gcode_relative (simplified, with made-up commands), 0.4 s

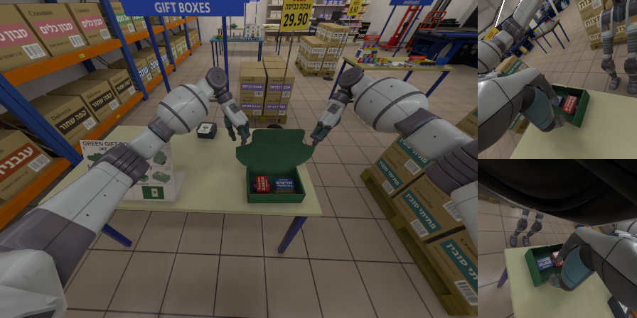R 770 -262 1055, 0 9 -100, -77 64 5, 19, tips 21 30 153, 23 85 155, 9 54 93. L 721 92 1057, 2 -8 -100, 56 83 -6, 18, tips 21 -31 153, 23 -85 155, 9 -54 93. Base. Head 8 45. Camera 165 11 1499, 70 10 -71, 14 -99 0

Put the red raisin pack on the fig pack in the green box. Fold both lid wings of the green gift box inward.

T1 G91 G1 X13.2 Y15.9 Z-27.2 A3.4 B-0.1 C6.2 S19.3
T2 G91 G1 X17.8 Y-11.6 Z-27.5 A-2.8 B-1.1 C-6.4 S19.6
